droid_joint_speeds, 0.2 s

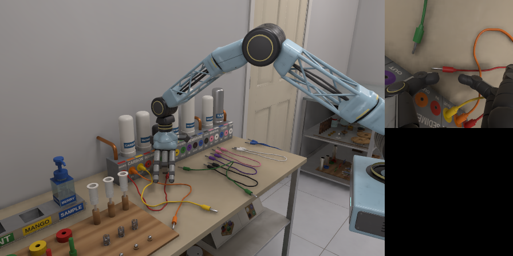R joints -8 53 -10 76 14 54 -124, 859 37 837, -4 5 -100, -45 89 6, 39, tips 0 -32 158, 30 125 157, 0 30 160, -30 124 157. Torso joints 455. Base. Camera 244 987 1415, 43 -84 -33, -89 -46 0

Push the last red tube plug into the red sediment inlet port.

[-0.01, 0.09, 0.00, 0.03, 0.03, -0.11, -0.02, 0.79, 0.000, 0.032, 0.000, 0.000, 0.000, 0.000, 0.000, -0.021, 0.001, 0.000, 0.000, 0.000, -0.002, 0.000, 0.000, 0.00]
